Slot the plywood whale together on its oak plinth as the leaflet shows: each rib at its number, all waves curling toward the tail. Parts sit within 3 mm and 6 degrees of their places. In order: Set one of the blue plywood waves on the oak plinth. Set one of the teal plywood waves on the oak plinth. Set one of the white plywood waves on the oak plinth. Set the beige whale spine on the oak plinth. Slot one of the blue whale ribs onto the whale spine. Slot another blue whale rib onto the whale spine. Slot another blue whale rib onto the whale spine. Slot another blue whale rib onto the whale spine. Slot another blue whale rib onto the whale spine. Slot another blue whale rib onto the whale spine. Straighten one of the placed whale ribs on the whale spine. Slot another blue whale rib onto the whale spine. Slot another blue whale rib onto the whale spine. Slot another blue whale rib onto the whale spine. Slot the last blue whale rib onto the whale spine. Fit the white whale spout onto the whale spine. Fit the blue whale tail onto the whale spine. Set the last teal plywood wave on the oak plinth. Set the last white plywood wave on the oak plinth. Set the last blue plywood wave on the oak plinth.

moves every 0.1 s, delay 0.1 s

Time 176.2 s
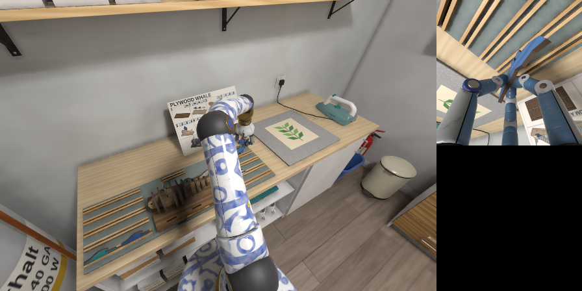C543 R533648420510598514421500562001t500490645i505506643m496506643e499560337

R477474473499474499500
R477475473499474500500
R477476473499474500500
R476476472499473500500e504475467
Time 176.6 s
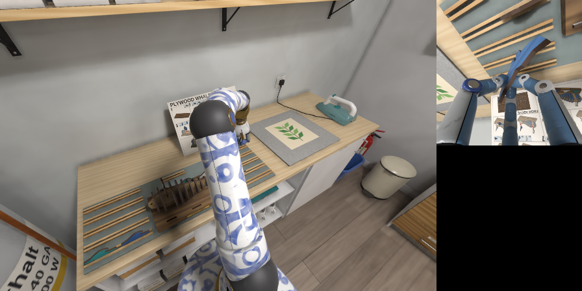C543 R524638410506598517405500532001t500490645i505506643m496506643e500549326

R476477472499474500500
R475479471499474500500
R474482471499473500500
R473484470499473500500
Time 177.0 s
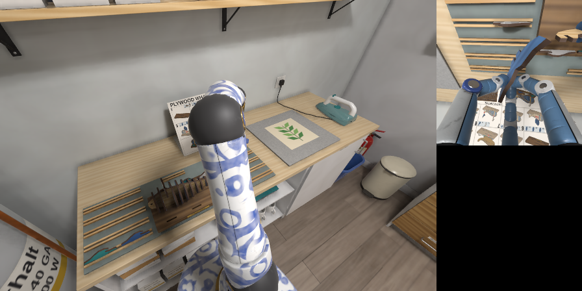C543 R512628396498598518401500489001t500490645i505506643m496506643e504537308

R473490470499474500500
R475497472499476500500
R481505480499483500500
R490510489499491501500
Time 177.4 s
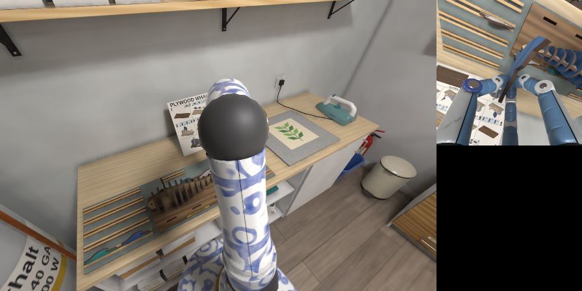C543 R501625384492598516411501454001t500490645i505506643m496506643e509533299

R496508496499496501500
R499503499500499500500
R500500500500500500500
hold
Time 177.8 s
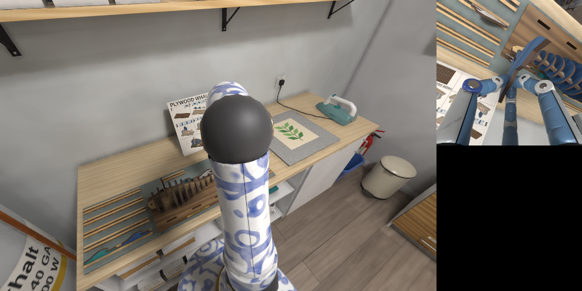C543 R500628382491599515414500449001t500490645i505506643m496506643e509533298

hold
hold
hold
R499504501497502499500
R499510501495503498500
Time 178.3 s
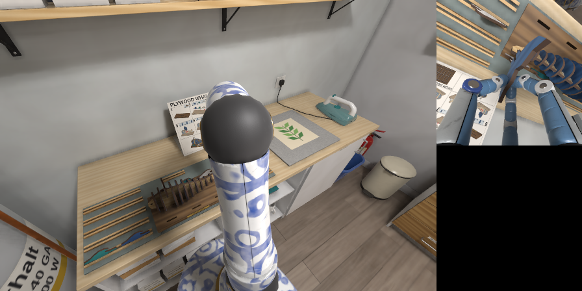C543 R500628382491599514414500449001t500490645i505506643m496506643e508533300

R499517502496503499500
R500521501
R500520500500500500500
R500517499
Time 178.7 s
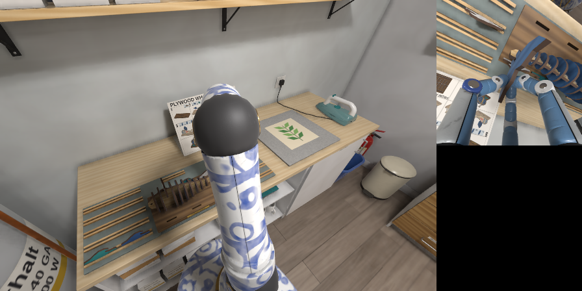C543 R499634383493599510412498452001t500490645i505506643m496506643e505535304

R500509500
hold
hold
hold
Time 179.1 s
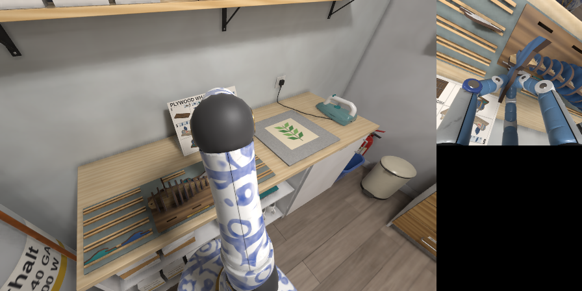C543 R499639382493599510412499452001t500490645i505506643m496506643e504536306

Rt500516491i483489487m517488487
Rt500501500i499500500m501500500
Rt500499500i501500500m499500500
Rt500499500i501501500m499501500
Rt500499499i501500499m499500499
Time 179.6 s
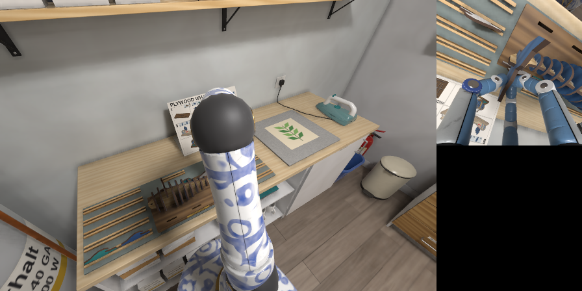C543 R499639382493599510412499452005t500488646i507507644m494507645e504536305

Rt500498499i502501499m499501499
Rt500494500i506502501m493502501
Rt500493500i507502502m492502502
Ri507502502m492502502
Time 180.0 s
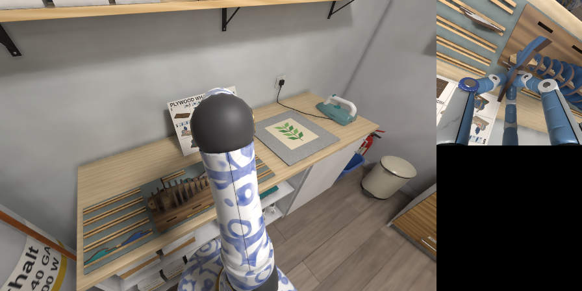C543 R499639382493599510412499452013t500483646i511508644m490509645e504536305

Rt500498500m495501501
Ri503501501m497501501
Rt500500501m498500501
hold
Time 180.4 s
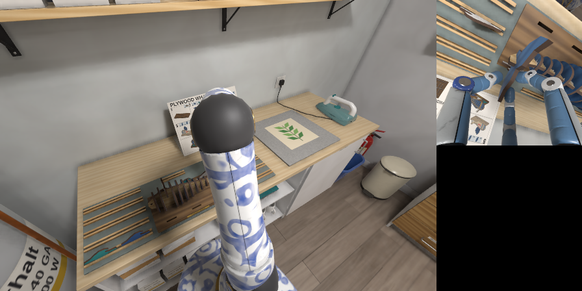C543 R499639382493599510412499452024t500480647i517510646m483510647e504536305

Rm499500500
hold
R500496500
R500488500
R496479497500502500500t500499500i502500500m499500500
R490472492500505500500
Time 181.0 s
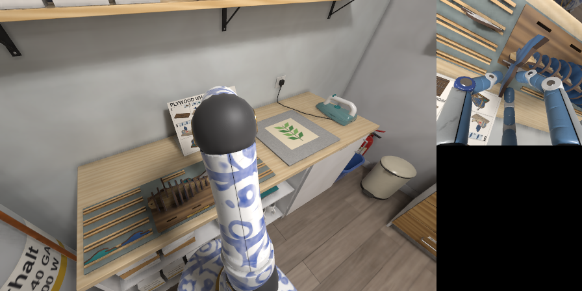C543 R499635382493599510412499452024t500480647i517510646m483510646e505535304

R479472484500509500500
R468476475500513500500
R461482469500515500500
R460487467500516499500
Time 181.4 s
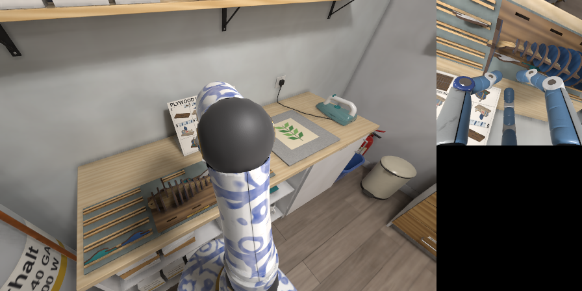C543 R489624374495599512406499466026t500479647i519510646m482510647e508532295

R459491467500516499500
R457495467500517500500
R458498467500517500500
R458500466499517500500
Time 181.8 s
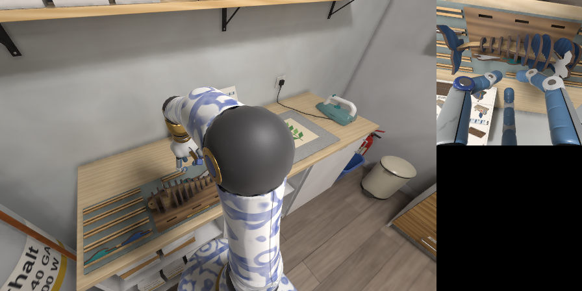C543 R472621360499599514401501490026t500479647i519510646m482510647e511530286

R458502466499516500500
R458505467500516500500
R458507467500516500500
R458508467500516501500e478504496
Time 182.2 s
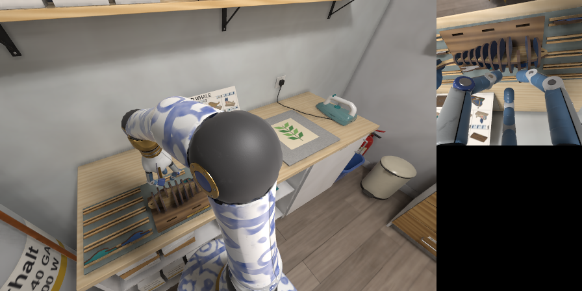C543 R454622345504599514401502514026t500479647i519510646m482510647e508530284

R459510467500517500500
R459512467500517500500
R459515467500516500500
R460517468500516501500
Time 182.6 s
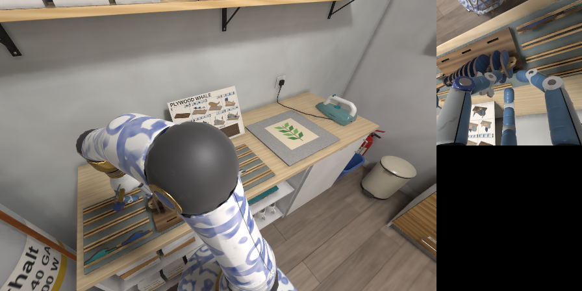C543 R437627331508599513408503538026t500479647i519510646m482510647e497532283

R461518469500516501500
R462520470500516500500
R462523470500516500500
R463526471501517501500
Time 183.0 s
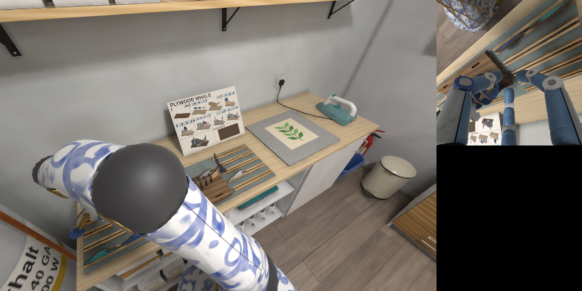C543 R419637315513599511421503561026t500479647i519510646m482510647e478540279

R465528472501516501500e465523487
R466530473500516501500
R468532476500516501500
R472533479500515501500
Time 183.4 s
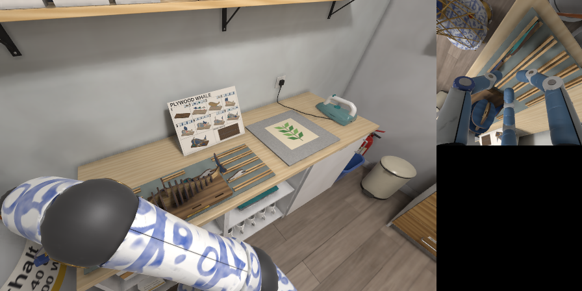C543 R404650303516598510439502579026t500479647i519510646m482510647e463551274

R479530484500512501500
R487523490500507501500
R494514496500503501500
R498505499
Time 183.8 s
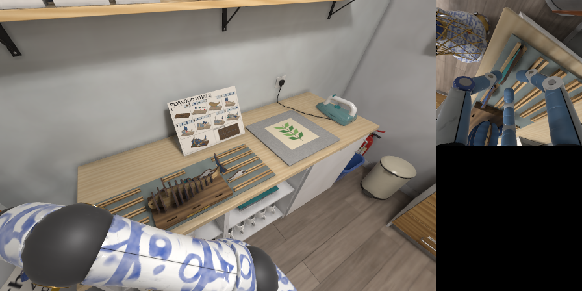C543 R398659298517598508448502586026t500479647i519510646m482510647e457558272

hold
hold
hold
hold
R500508501500501500500t500503500i498499500m502499500
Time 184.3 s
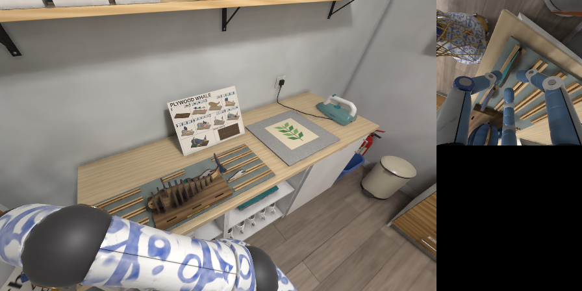C543 R398660298516598508449501586026t500479647i519510646m482510647e456559272

R501516501t500506500i496498500m504498500
R501519500m504498500
R501517500t500506500i496498500m504498500
R500510500t500506500i496498500m504498500
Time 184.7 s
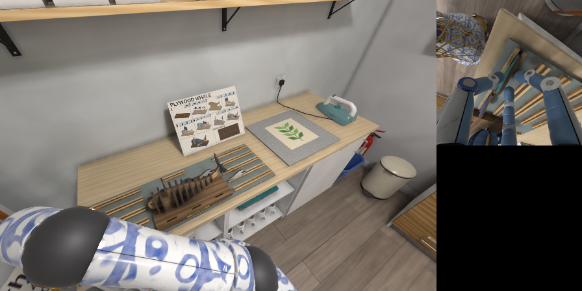C543 R398666298516598508449502586018t500484647i515508646m485508647e454562272

Rt500506500i496498500m504498500
Rt500501500i496498500m505497500
Rt500500499i501500500m505497500
Rt500502498i499499499m501499499
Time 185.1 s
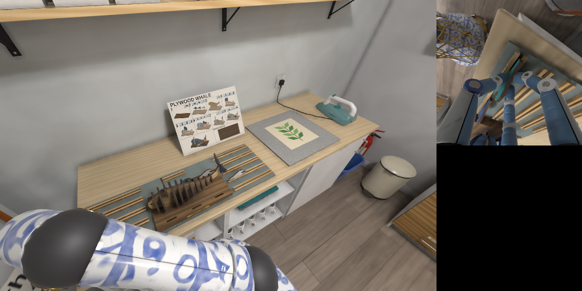C543 R398668298516598508449502586011t500488648i512508647m488508647e453563272

Rt500516492i485491491m514491490
Rt500527484i471483478m527483477
Rt500533476i466478467m533478466
Ri471479471m530478470
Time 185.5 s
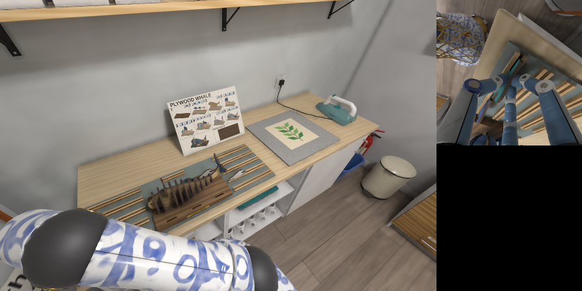C543 R398668298516598508449502586002t500490646i506506644m495506644e453562272

Ri470480469m531479468
Rt500531477
hold
R500498500
R500491500
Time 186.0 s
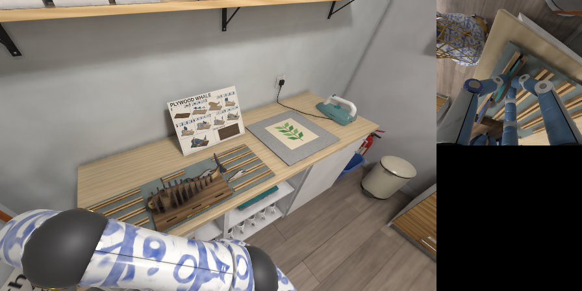C543 R398668298516598508449502586001t500491646i505506644m495506644e453562272

R503482501
R515475505502500502500
R529473510503500503500
R541475515504500504500
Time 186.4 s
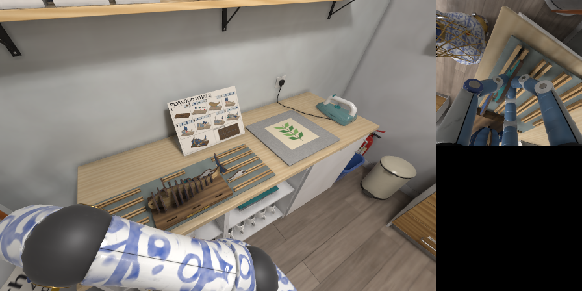C543 R401661299515598509449500586001t500491646i505506644m495506644e458557272

R548481518505500504500
R552486519505500504500
R554490519505500504500
R554495520505500505500
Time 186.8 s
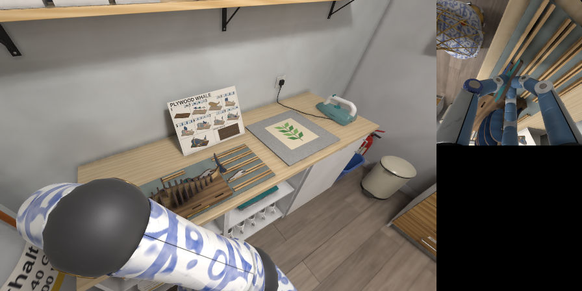C543 R419653307508599515450491586001t500491646i505506644m495506644e475542272

R554499521505501505500
R553504522505501504500
R551508522506500504500
R547513522505500504500
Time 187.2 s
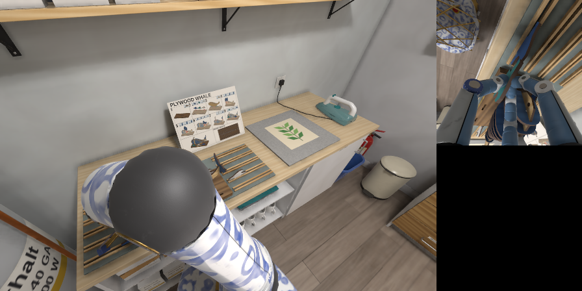C543 R444653317499597523451480585001t500491646i505506644m495506644e496532276

R539515522504500504500
R520513521503501502500
R502508518
R495504511
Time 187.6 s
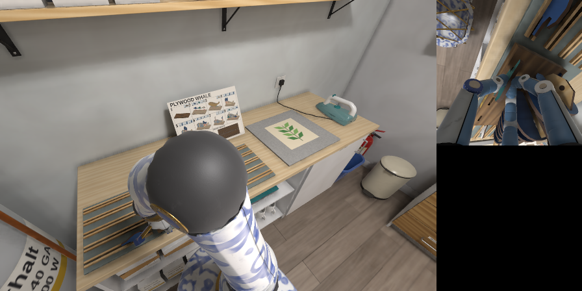C543 R456658326494596527453473584001t500491646i505506644m496506644e496532278

hold
hold
hold
hold
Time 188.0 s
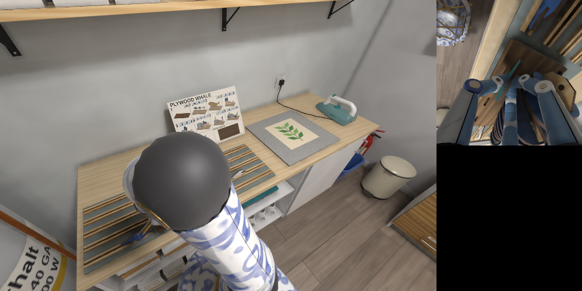C543 R455659328494596527453473584001t500491646i505506644m496506644e495533279

hold
hold
R500504500501500498500
R500508500502501496500
R499507499
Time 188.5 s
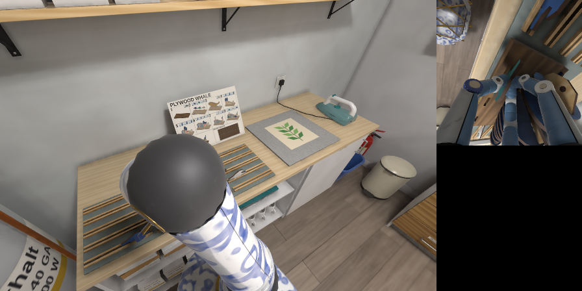C543 R455660328496596528452473584001t500491646i505506644m496506644e493533278

R500503499500501499500
R502501499
hold
R501500500498500499500
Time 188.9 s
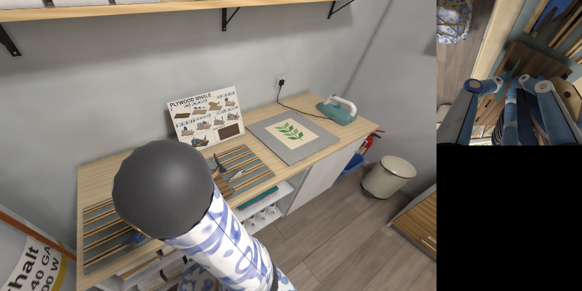C543 R456662328498596529453474584001t500491646i505506644m496506644e490534277

R501500501495500497500
R500500503493499496500
R499501504492499495500
R499502503493500494500
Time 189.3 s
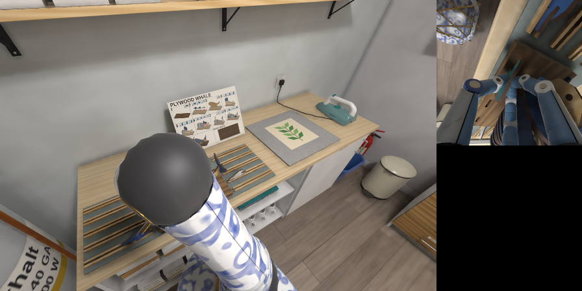C543 R456662328502598522451482585001t500491646i505506644m496507644e490535281

R497504502495500493500
R497505501498500493500
R497506501500500493500
R498505500
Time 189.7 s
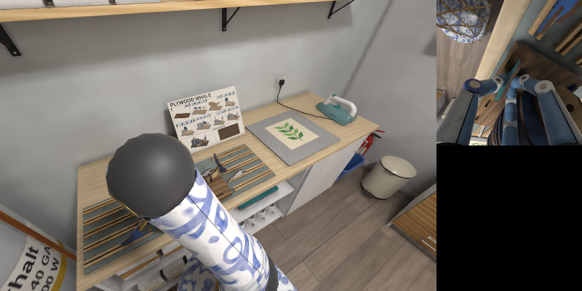C543 R454664329514598517450492586001t500491646i505506644m496506644e482538284

R499505500e492504497
hold
hold
hold
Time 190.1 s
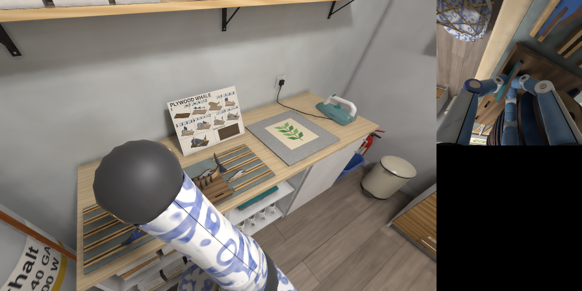C543 R454665329515597517450493586001t500491646i505506643m496507644e480539283

R500501500502500501500t500517490i483488487m517488486
R500501500503500502500t500501500i499500500m501500500
R501501499504500502500t500499500i501500500m499500500
R500501499505500503500t500498500i501500500m499500500
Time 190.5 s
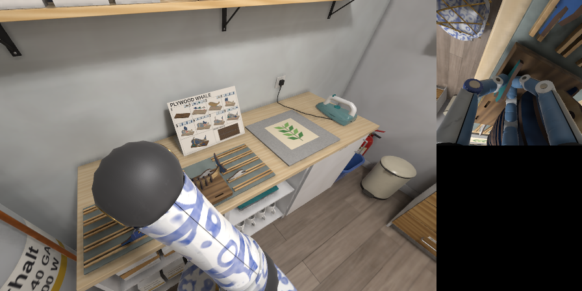C543 R454665329513597520450489586005t500489646i507508645m494508645e481539281

R500500499505500503500t500498499i501500499m499500499
R501499499504500503500t500498499i501500499m499500499
Rt500494500i506501500m493501500
R500500500501500500500t500494501i508501502m491501502
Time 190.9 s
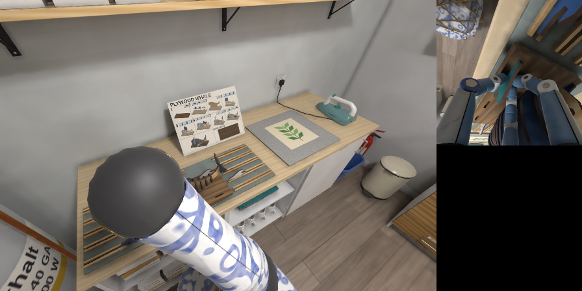C543 R454665329509596525451483585009t500487645i508509644m492510645e482538279

Ri510501502m490501502
Ri506501502m491500502
Rt500499500i502500501m497499501
Rm501499500
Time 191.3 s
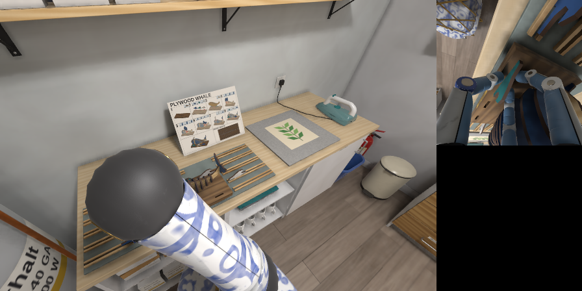C543 R454665329510596526451482585024t500481646i518510647m481510647e481538278

R500498500
R501491500502500501500
R502483498504500503500t500498500i501501500m499501500
R507478491505500503500
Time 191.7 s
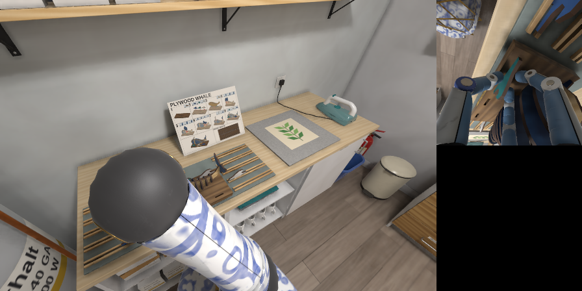C543 R455661329508596528451479585023t500481646i517510647m483510647e486536277

R516477487503500503500t500498500
R528475496498499504500
R539473510494499506500
R543472519493499507500
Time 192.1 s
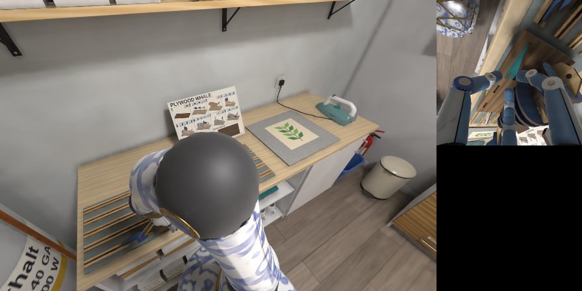C543 R465650328500596527451477584026t500479646i518511647m482511647e509529279

R543470523492499506500
R541470526492499506500e570506511
R539471529492499506500e562511509
R539473530492499506500e552513508
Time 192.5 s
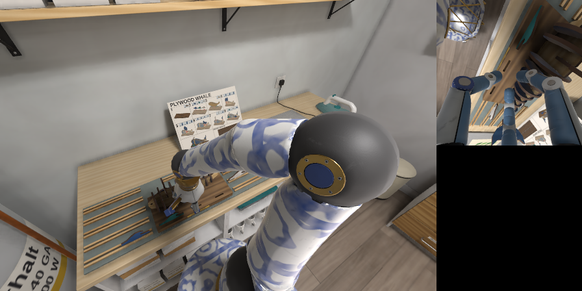C543 R482638338489598515452482586026t500479646i518511647m481511647e540531285

R539474532492499506500e543514508
R540477535492499506500e535515511
R540480537492499506500e530516516
R539485539492500506500e527518523
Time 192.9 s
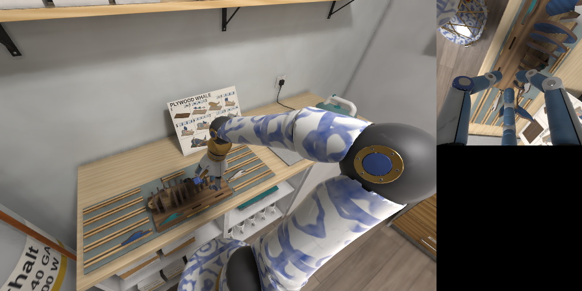C543 R498628352479598502452488587026t500479646i518511647m481511647e558538290

R539491541492499506500
R538499542493499506500
R537507542493499507500
R533518541493499507500
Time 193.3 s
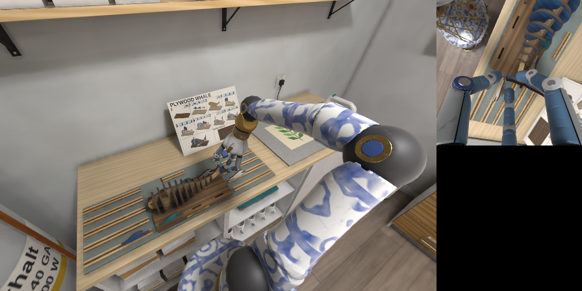C543 R513628369469594489451494587026t500479646i518511647m481511647e569550305

R529528539493499506500
R524535535493499506500
R520540531493499506500
R516543526494500506500
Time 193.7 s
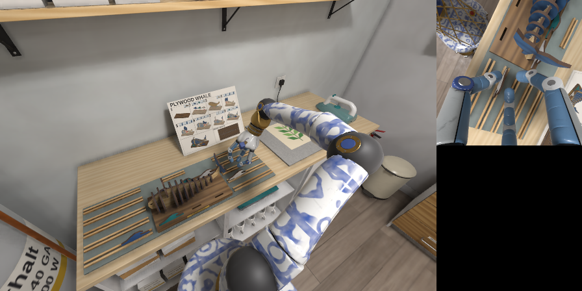C543 R523642383460589477450500587026t500479646i518511647m481511647e575569323

R512542521494500505500
R508532514496500503500
R505521508499500502500
R502510504500500501500
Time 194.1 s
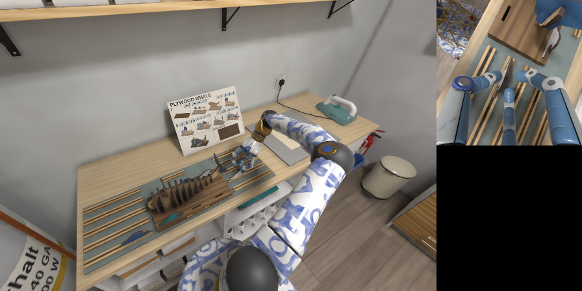C543 R526656389455584471449503586026t500479646i518511647m481511647e576583332

R501503502
hold
hold
hold
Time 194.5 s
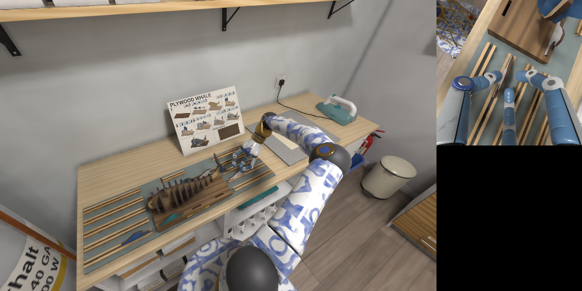C543 R526657390455584471449503586026t500479646i518511647m481511647e576583332

hold
R500508500501500500500t500504500i496497500m505497500
R499517500501499500500
R500521501501499500500t500504500i496497500m505497500
R500519501t500504501i495497500m505497500
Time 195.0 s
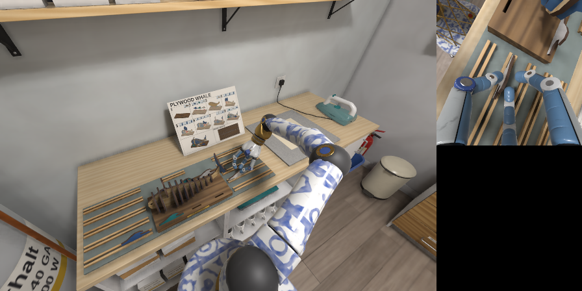C543 R526660390455584471449502586020t500482646i516509647m485509647e576585333

R500511500t500504501i495497500m505497500
Rt500505500i495497500m505497500
Rt500506499i495497499m505497499
R500500500t500501499i499500499m506496499
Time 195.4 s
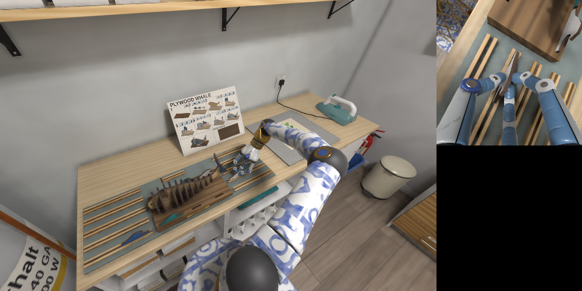C543 R526666390455585471449502586009t500486647i510506647m490506648e577588334

Rt500502499i498499499m504497499
Rt500514493i484490490m515490490
Rt500527484i471482477m527483476
Rt500534476i465478465m534478463
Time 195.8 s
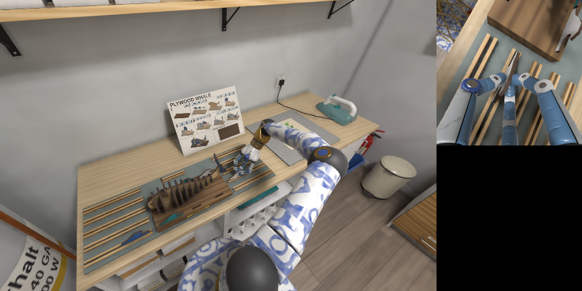C543 R526666390455585471449502586002t500488647i506505646m495505646e577588334

Rt500532476i466479465m534479463
hold
hold
R500491500t500531477
